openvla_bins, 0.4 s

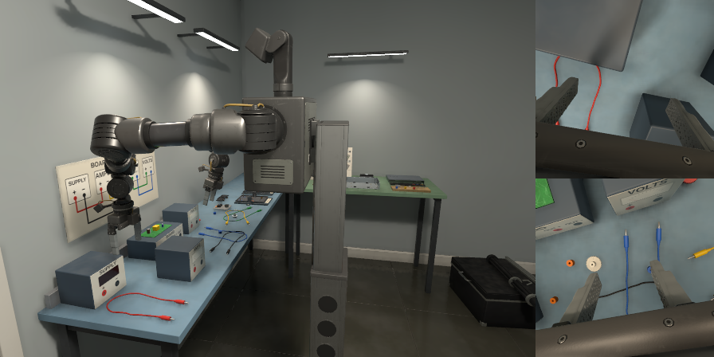R -284 106 1537, -28 92 29, 26 -22 94, 62. L -492 229 1120, 1 97 22, 24 -22 95, 110. Base. Camera 630, -1 -97 -22

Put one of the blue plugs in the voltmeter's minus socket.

122 176 183 128 151 132 81 128 128 128 128 128 128 255 128 128 128
